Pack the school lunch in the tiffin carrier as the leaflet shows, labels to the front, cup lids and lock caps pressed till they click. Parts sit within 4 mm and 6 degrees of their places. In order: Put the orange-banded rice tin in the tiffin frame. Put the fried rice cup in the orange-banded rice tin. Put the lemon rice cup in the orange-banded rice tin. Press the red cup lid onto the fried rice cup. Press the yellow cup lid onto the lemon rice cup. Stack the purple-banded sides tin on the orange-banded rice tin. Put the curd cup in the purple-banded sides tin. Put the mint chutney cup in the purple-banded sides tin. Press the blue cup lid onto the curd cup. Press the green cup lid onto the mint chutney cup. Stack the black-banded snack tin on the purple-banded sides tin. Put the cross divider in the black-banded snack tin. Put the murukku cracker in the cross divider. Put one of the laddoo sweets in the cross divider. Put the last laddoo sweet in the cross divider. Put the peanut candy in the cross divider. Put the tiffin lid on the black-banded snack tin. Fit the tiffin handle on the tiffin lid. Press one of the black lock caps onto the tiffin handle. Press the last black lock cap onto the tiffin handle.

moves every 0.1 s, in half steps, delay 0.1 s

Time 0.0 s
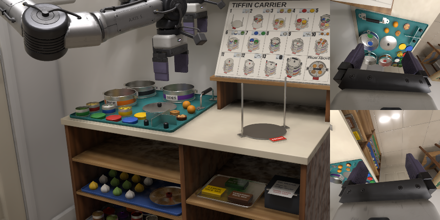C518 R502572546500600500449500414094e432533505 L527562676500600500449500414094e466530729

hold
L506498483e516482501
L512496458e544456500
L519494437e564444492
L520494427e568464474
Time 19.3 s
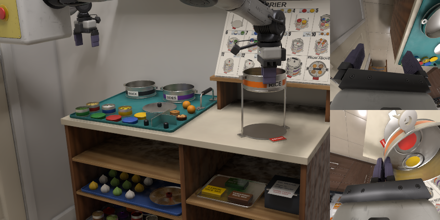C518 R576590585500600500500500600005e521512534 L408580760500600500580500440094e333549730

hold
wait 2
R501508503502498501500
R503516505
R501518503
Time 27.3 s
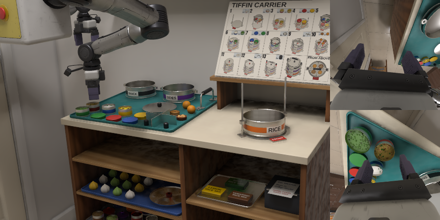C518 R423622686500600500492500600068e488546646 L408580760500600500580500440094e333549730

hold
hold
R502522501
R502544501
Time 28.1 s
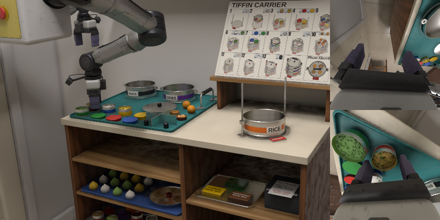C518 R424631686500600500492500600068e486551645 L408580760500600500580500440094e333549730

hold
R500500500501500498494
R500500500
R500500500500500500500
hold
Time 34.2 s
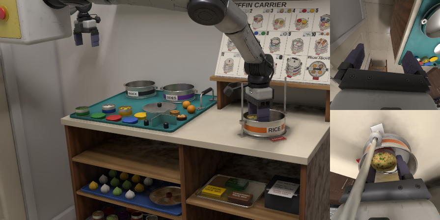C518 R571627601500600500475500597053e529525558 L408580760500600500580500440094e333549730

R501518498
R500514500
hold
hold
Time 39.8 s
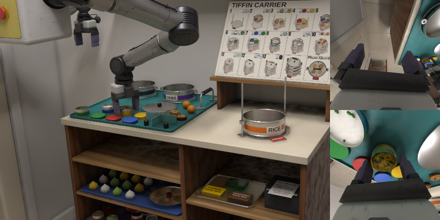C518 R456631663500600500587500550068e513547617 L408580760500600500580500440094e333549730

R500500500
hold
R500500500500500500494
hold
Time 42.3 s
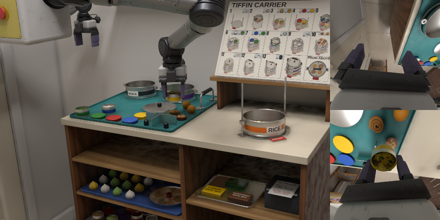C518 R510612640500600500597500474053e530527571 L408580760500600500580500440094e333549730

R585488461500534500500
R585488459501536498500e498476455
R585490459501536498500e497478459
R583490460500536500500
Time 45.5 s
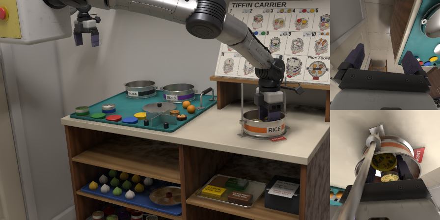C518 R581630605500600500525500403053e527535565 L408580760500600500580500440094e333549730

hold
R500500500500500500510
R500500500500500500507
hold
hold
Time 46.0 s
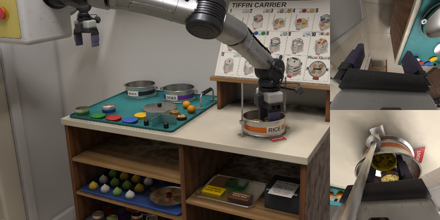C518 R581630605500600500525500403062e527535565 L408580760500600500580500440094e333549730

hold
hold
R498484499
R497456501
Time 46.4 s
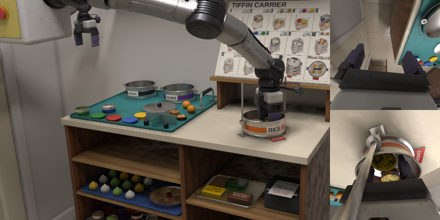C518 R580628605500600500525500403060e528534565 L408580760500600500580500440094e333549730

R487438508500498500504
R466436520500494500500e503452461
R440452535500490500500e502456469
R420478545499486502500
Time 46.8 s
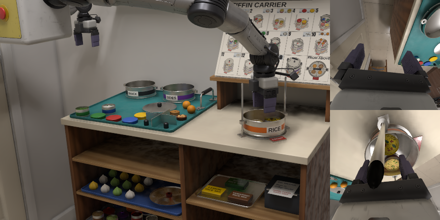C518 R571615611501600501531500405064e528525557 L408580760500600500580500440094e333549730

R409494550499482502500
R406500553499482502500
R408502554500484500500
R406502553500484500500
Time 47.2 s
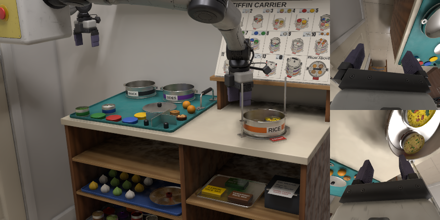C518 R550615622501600500543500410064e528524557 L408580760500600500580500440094e333549730

R405502550499484502500e504502525
R403502550499484502500e505502529
R402502547500484500500e504506531
R401502543500484500500e503512535
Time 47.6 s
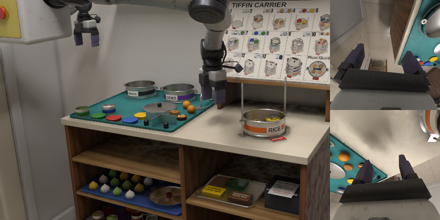C518 R529615633501600500554500416064e529525563 L408580760500600500580500440094e333549730

R403500539499484502500e502512537
R401500538499482502500e502512543
R399502538500482500500e501516549
R397502535502482501500e497522552
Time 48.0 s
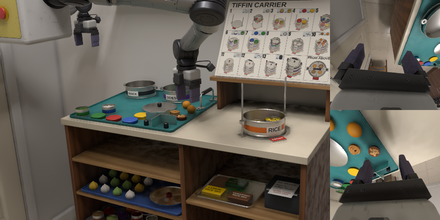C518 R509615640501600500563499423064e530528572 L408580760500600500580500440094e333549730

R397502531502482501500e496520556
R397502529500482500500
R397500529499484502500
R396500526499484502500
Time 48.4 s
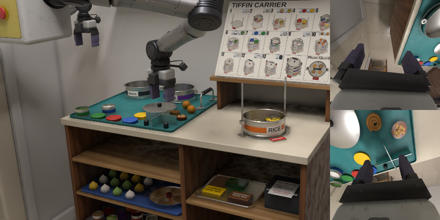C518 R487616646500600500573500432064e528534586 L408580760500600500580500440094e333549730

R397502524500484500500e480526578
R396502526500484500500
R396500526500482500500
R396502526500482500500
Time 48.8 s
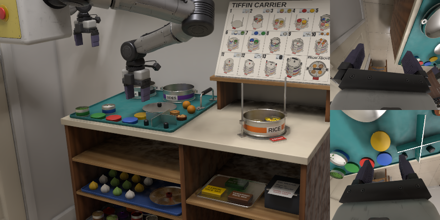C518 R461616653501600500582500443064e522540603 L408580760500600500580500440094e333549730

R408512524500486500500
R427528518499488502500
R453538509499492502500e466530537
R480542504500496500500e479522518
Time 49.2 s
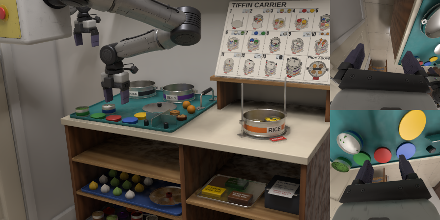C518 R447621656500600500586500449064e513548616 L408580760500600500580500440094e333549730

R495532503
R500518500
R500508500
hold
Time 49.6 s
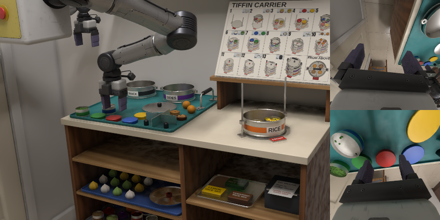C518 R446626656500600500586500450064e512551617 L408580760500600500580500440094e333549730

R500500500
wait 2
R500522500
R501542498
R499544497
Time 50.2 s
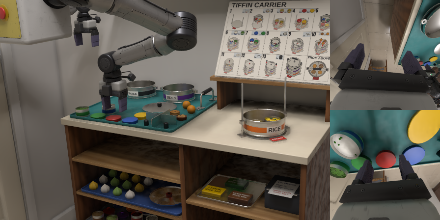C518 R446630656500600500586500450064e510553616 L408580760500600500580500440094e333549730

R500532500
R499516502
hold
R500500500
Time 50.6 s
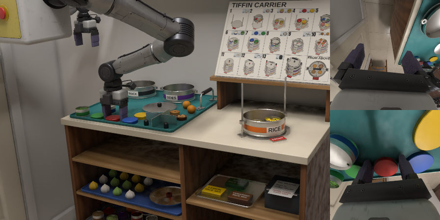C518 R446635656500600500586500450064e509556616 L408580760500600500580500440094e333549730

R501500498500500500460
R500500500500500500460
R500500500500500500460
R500500500500500500460
R500500500500500500490
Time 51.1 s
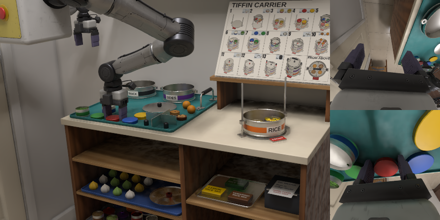C518 R446635656500600500586500450059e509556615 L408580760500600500580500440094e333549730

R500500500500500500490
R500500500500500500490
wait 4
R504470499e512480502
R514444496500502500500e524462498
R544442494500506500500
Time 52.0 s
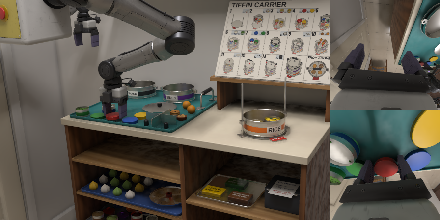C518 R448629656500600500586500449059e512552615 L408580760500600500580500440094e333549730

R570454488500512500500
R590466482500516500500
R599476481500516500500
R603478482500518500500e541452427
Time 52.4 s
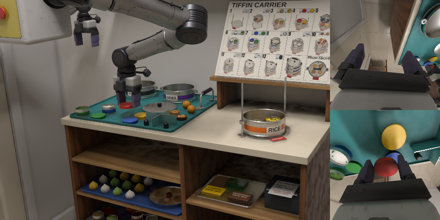C518 R466621652500600501580500440059e522542602 L408580760500600500580500440094e333549730

R605478483500518500500
R605478483500516500500
R604478480498516499500
R604478480498518499500
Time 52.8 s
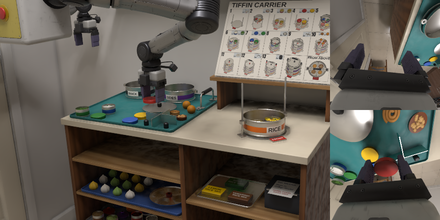C518 R492615648500600500571500429059e528533586 L408580760500600500580500440094e333549730

R604478480500518500500e512464445
R604478480501516498500
R604478478501518498500
R601478475500518500500
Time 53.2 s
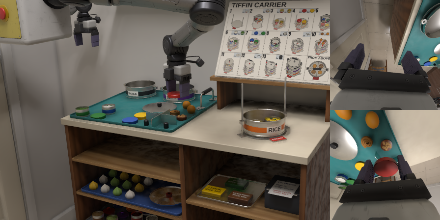C518 R515610643500600500560500420059e530526574 L408580760500600500580500440094e333549730

R602480473500518500500
R601480469500520500500
R599482462500522500500e499478464
R596484454497518501500
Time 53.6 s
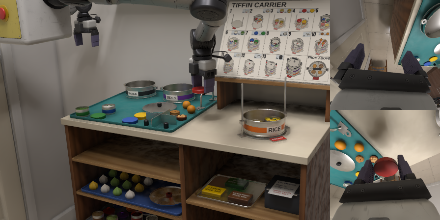C518 R537606636499600500547500412059e530522565 L408580760500600500580500440094e333549730

R593484449496516505500
R586486440496514507500
R580490430496514507500
R573494421495516509500
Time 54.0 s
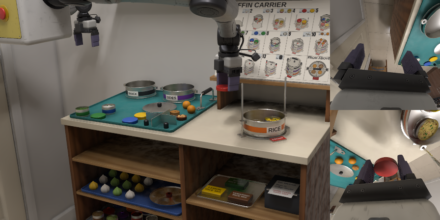C518 R554604624495600498539500408059e529520557 L408580760500600500580500440094e333549730

R568498417495516509500
R563506418495516509500
R557522424495516509500e497504495
R542548444496510505500e500514513
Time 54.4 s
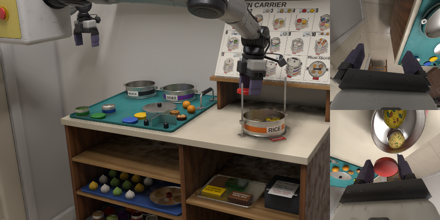C518 R569607604486599495526499403059e528521553 L408580760500600500580500440094e333549730

R526568467497504501500e502528526
R512566483
R504548495
R500526500
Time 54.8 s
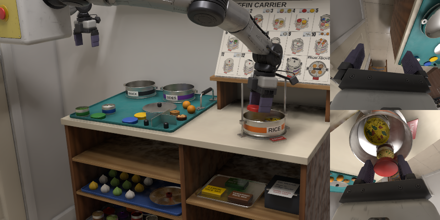C518 R572619601486599494525498403059e528527558 L408580760500600500580500440094e333549730

R500512500
hold
R499500502
hold
hold
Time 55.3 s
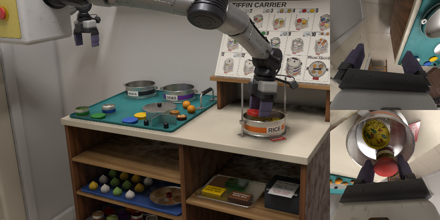C518 R572620601486599494525498403059e528528559 L408580760500600500580500440094e333549730

hold
R500510500
R500522500
R500524500
R500522500
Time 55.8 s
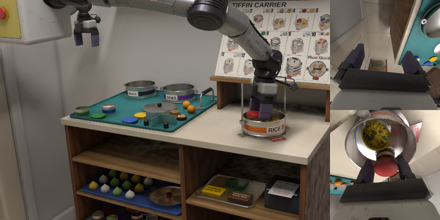C518 R572624601486599494525498403059e528530561 L408580760500600500580500440094e333549730

R500518500
R498512499
R494508498
R493504496
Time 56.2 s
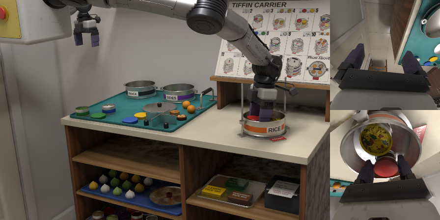C518 R571627601486599494525498403059e528532562 L408580760500600500580500440094e333549730

R495502496504500493500
R498500499507502485500
R500502500506500481500
R502502501506500481500
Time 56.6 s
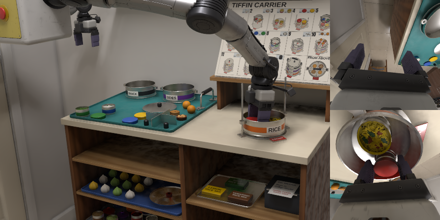C518 R571627601493600498525499403059e527530557 L408580760500600500580500440094e333549730

R502502501506500489500
R502502501
R502502501500500500500
hold
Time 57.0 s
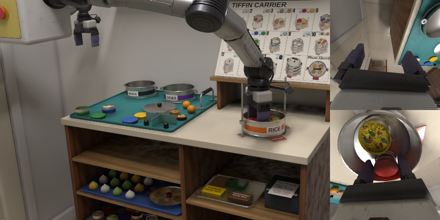C518 R571627601500600501525501403059e527529555 L408580760500600500580500440094e333549730

hold
R500508500
R498516499
R498520499
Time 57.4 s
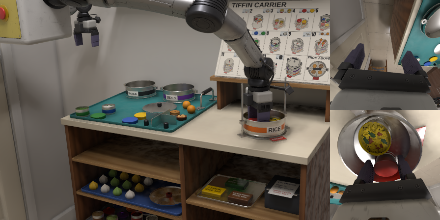C518 R571628601500600500525500403059e527530556 L408580760500600500580500440094e333549730

R497524497
hold
R497516497
R498506499499500497500
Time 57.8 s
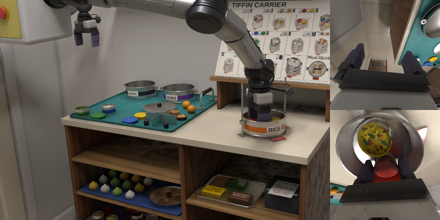C518 R571629601499600501525501403059e527530556 L408580760500600500580500440094e333549730

R498496499
R498494499
hold
hold
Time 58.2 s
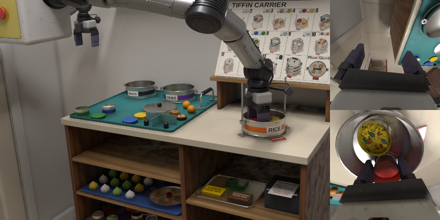C518 R571628601500600500525500403059e527530555 L408580760500600500580500440094e333549730

hold
hold
R502500501500500500510
R502500501500500500506
hold
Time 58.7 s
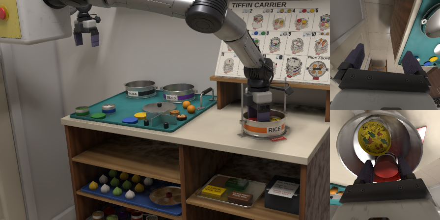C518 R571628601500600500525500403059e527530556 L408580760500600500580500440094e333549730

hold
hold
hold
R500494500
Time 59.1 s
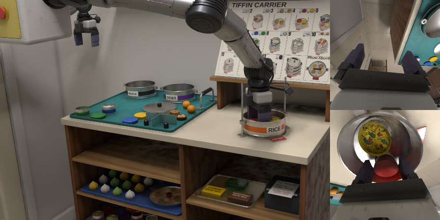C518 R571628601500600500525500403065e527530556 L408580760500600500580500440094e333549730

R499468502
R496440505e500460475
R490418516500498500500
R480410533499494502500
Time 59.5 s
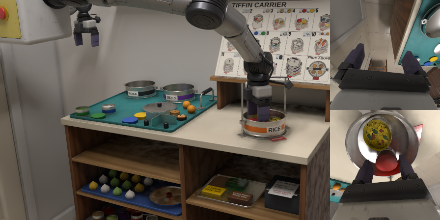C518 R570619602501600500525500403065e527523551 L408580760500600500580500440094e333549730

R464422556499486502500
R454440573500480500500
R444458585500478500500
R438470585500478500507
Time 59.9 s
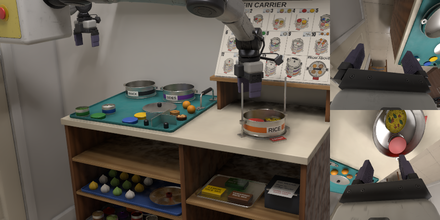C518 R560602617501600500538500407065e528519552 L408580760500600500580500440094e333549730

R425482578500478500500e510496539
R415492571499478502500e509494537
R408500560499476502500
R403508550500472500500
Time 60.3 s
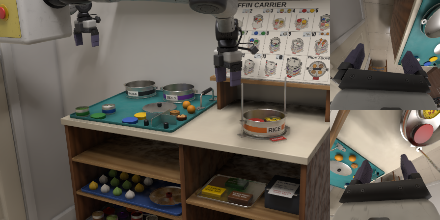C518 R542600633500600500554500416072e530519560 L408580760500600500580500440094e333549730

R401514545500470500500
R398518540499470502500
R396522533499472502500e502516543
R397524529502474501500e501516547
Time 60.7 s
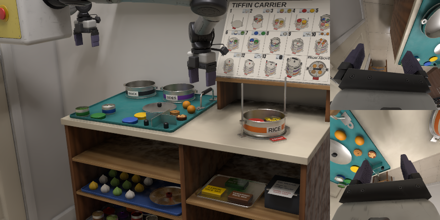C518 R523603641500600500569499428072e530522569 L408580760500600500580500440094e333549730

R396526528502474501500e499522554
R396528526500474500500e497526560
R396528526500474500500e493530565
R396526526499474502500e490530568
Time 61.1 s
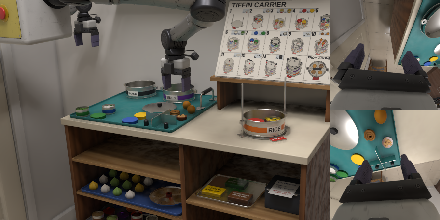C518 R500609647501600500582500443072e530528582 L408580760500600500580500440094e333549730

R397526524499474502500e484534573
R399530525500476500500e480540573
R413540521500480500500e475542570
R431550517500484500500e475542557
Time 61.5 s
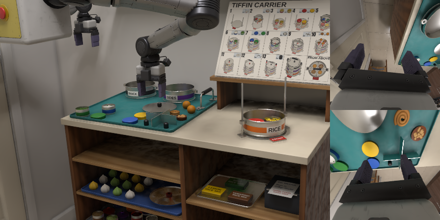C518 R477615652500600500592500460072e525536598 L408580760500600500580500440094e333549730

R463550509500490500500e480534533
R487544502
R500526500
R500512500
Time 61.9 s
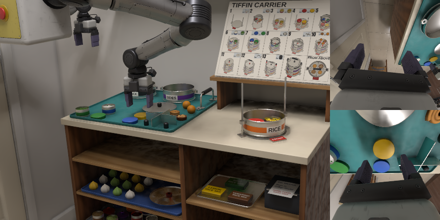C518 R470626654500600500594499465072e522542603 L408580760500600500580500440094e333549730

hold
hold
hold
R500522500
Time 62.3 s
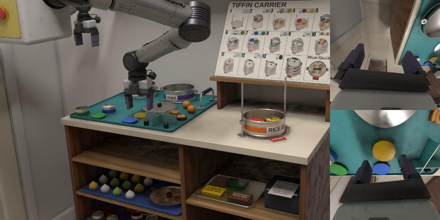C518 R470626654500600500594500465072e522542603 L408580760500600500580500440094e333549730

R500544500
R498544499
R500532500
R503516499
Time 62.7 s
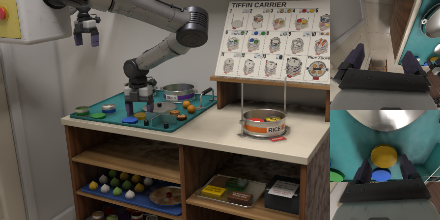C518 R470635654500600500594499465072e519547603 L408580760500600500580500440094e333549730

R500504500
hold
R500500500502500501460
R500500500502500501460
R500500500500500500460
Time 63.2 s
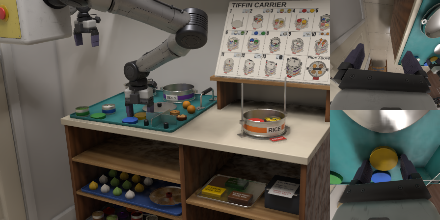C518 R470635654500600500594500465072e519548603 L408580760500600500580500440094e333549730

hold
R500500500500500500460
R500500500500500500490
R500500500500500500490
